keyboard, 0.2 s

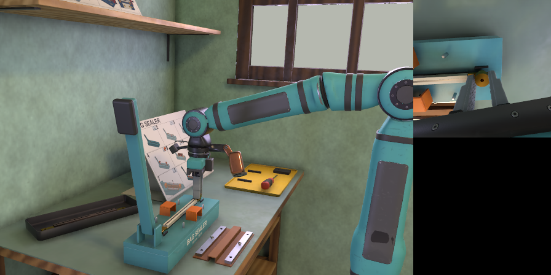R -14 419 1138, 0 100 1, 20 -1 98, 22. Camera 1305, 1 21 98, 100 -3 0

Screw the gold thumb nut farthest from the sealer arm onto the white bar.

> q17 z15
